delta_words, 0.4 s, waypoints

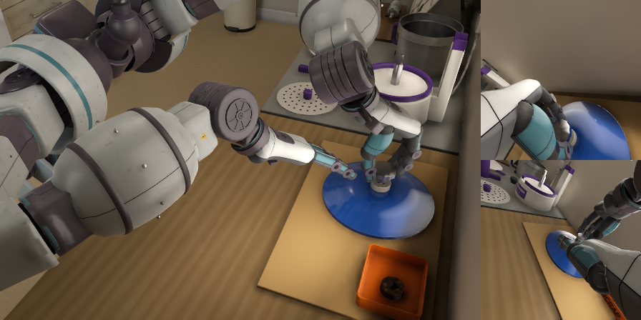R 76 608 639, 1 100 -1, 95 -1 31, 35, tips 73 128 92, 38 177 120, 6 190 126. L 272 587 681, 0 100 0, -93 0 -38, 39, tips 22 -28 153, 30 -87 154, 6 -87 155. Base. Camera 676, 0 64 77, 100 1 0

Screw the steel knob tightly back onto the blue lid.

R right 0 tipaway 0 close 1t500500500i499499499m500500500 L left 2 up 1 cw 40 close 15t501474493i500517495m501510497 B500500500
